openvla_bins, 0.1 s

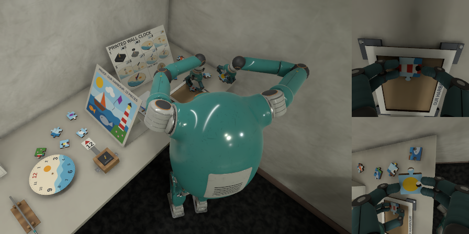R 302 -261 1447, -16 13 98, 70 71 2, 37, tips 0 -27 130, 12 27 131, -12 27 131. L 119 -194 1494, -8 59 81, 74 57 -35, 41, tips 0 30 130, 12 -29 131, -12 -29 130. Base. Camera 1077, 7 -60 -80

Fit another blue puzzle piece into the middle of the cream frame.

128 128 128 128 128 128 45 128 128 128 128 128 128 128 128 128 128 126 125 128 128 128 92 128 128 128 128 128 128 128 128 128 128 128 128
